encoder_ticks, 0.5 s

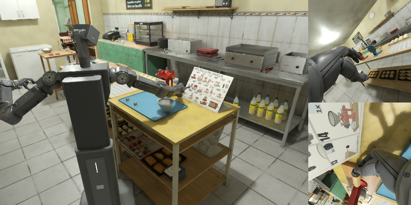R joints 9 60 2 45 103 -36 125, 496 -717 61, 99 -17 1, 1 1 -100, 0, tips 15 38 104, 14 45 106, 5 37 54, -8 36 48, -18 35 43. L joints -38 47 61 111 117 -56 -43, 378 472 255, 56 -35 -75, -73 21 -65, 45, tips 12 -10 105, 20 -68 105, 5 -68 105, -9 -34 56, -18 -32 50. Torso joints 802. Base. Camera -1203 -230 765, 90 -13 -42, -16 -99 -3
2153,2729,2069,2562,3221,1637,3469,0,15,38,104,14,45,106,5,37,54,-8,36,48,-18,35,43,1621,2580,2746,3306,3384,1413,1561,45,12,-10,105,20,-68,105,5,-68,105,-9,-34,56,-18,-32,50,802,0,0,2048

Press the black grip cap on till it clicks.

2160,2730,2075,2547,3227,1625,3451,14,13,18,104,13,62,105,5,38,60,-8,34,55,-17,32,48,1621,2580,2746,3306,3384,1413,1561,45,12,-10,105,20,-68,105,5,-68,105,-9,-34,55,-18,-32,50,802,0,0,2048
